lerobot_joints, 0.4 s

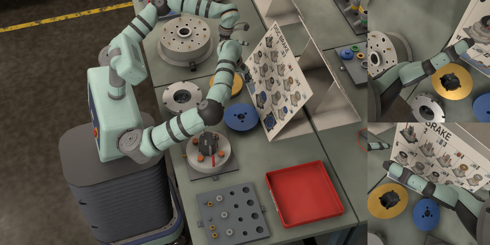R joints 129 44 -92 82 -100 93 -124, 546 -10 1082, -31 26 -91, 89 -26 -38, 76, tips 101 3 42, 18 92 103, 3 92 105. L joints 122 54 -106 69 -84 112 -104, 565 157 1026, -28 -67 -69, 2 -72 70, 76, tips 101 -4 42, 18 -92 103, 3 -92 105. Torso joints 181. Base. Camera 66 -1219 2545, 12 58 -80, 95 -29 -7
{"right_j1.pos": 129.2, "right_j2.pos": 44.2, "right_j3.pos": -92.0, "right_j4.pos": 81.9, "right_j5.pos": -100.0, "right_j6.pos": 93.4, "right_j7.pos": -123.8, "right_grip.pos": 94, "right_thumb_x.pos": 100.9, "right_thumb_y.pos": 3.3, "right_thumb_z.pos": 42.4, "right_index_x.pos": 18.5, "right_index_y.pos": 91.8, "right_index_z.pos": 103.2, "right_middle_x.pos": 3.4, "right_middle_y.pos": 92.1, "right_middle_z.pos": 105.3, "left_j1.pos": 122.1, "left_j2.pos": 54.1, "left_j3.pos": -105.9, "left_j4.pos": 69.1, "left_j5.pos": -83.5, "left_j6.pos": 111.8, "left_j7.pos": -103.6, "left_grip.pos": 94, "left_thumb_x.pos": 100.9, "left_thumb_y.pos": -3.5, "left_thumb_z.pos": 42.3, "left_index_x.pos": 17.9, "left_index_y.pos": -91.6, "left_index_z.pos": 103.1, "left_middle_x.pos": 3.4, "left_middle_y.pos": -92.4, "left_middle_z.pos": 105.3, "t1.pos": 181.4, "forward.pos": 0.0, "left.pos": 0.0, "turn_left.pos": 0.0}

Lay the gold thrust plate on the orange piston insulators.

{"right_j1.pos": 129.3, "right_j2.pos": 35.1, "right_j3.pos": -93.8, "right_j4.pos": 66.6, "right_j5.pos": -93.9, "right_j6.pos": 107.5, "right_j7.pos": -104.7, "right_grip.pos": 95, "right_thumb_x.pos": 100.4, "right_thumb_y.pos": 3.1, "right_thumb_z.pos": 43.0, "right_index_x.pos": 18.5, "right_index_y.pos": 92.0, "right_index_z.pos": 103.2, "right_middle_x.pos": 3.4, "right_middle_y.pos": 92.3, "right_middle_z.pos": 105.3, "left_j1.pos": 117.7, "left_j2.pos": 54.2, "left_j3.pos": -104.7, "left_j4.pos": 72.1, "left_j5.pos": -83.6, "left_j6.pos": 105.5, "left_j7.pos": -99.3, "left_grip.pos": 94, "left_thumb_x.pos": 101.0, "left_thumb_y.pos": -3.7, "left_thumb_z.pos": 42.1, "left_index_x.pos": 17.8, "left_index_y.pos": -92.1, "left_index_z.pos": 103.2, "left_middle_x.pos": 3.4, "left_middle_y.pos": -92.6, "left_middle_z.pos": 105.2, "t1.pos": 181.5, "forward.pos": 0.0, "left.pos": 0.0, "turn_left.pos": 0.0}
